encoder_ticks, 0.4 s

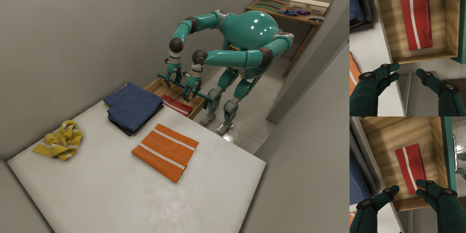R joints 123 29 -82 41 -84 87 38, 682 -54 881, 9 -1 -100, -100 -1 -9, 34, tips 0 -26 145, 12 25 146, -12 25 147. L joints 120 39 -79 54 -87 86 -139, 681 104 881, 12 0 -99, -99 -1 -12, 34, tips 0 26 145, 12 -25 147, -12 -25 146. Torso joints 367. Base. Camera 1183 549 1490, -43 -49 -76, -77 64 2
3445,2374,1114,2512,1088,3041,2481,34,0,-26,145,12,25,146,-12,25,147,3411,2494,1146,2658,1055,3027,468,34,0,26,145,12,-25,147,-12,-25,146,367,0,0,2048

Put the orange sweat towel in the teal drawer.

3445,2372,1114,2506,1088,3041,2476,34,0,-26,145,12,25,146,-12,25,147,3411,2490,1145,2651,1055,3027,465,34,0,26,145,12,-25,147,-12,-25,146,367,53,-15,2093
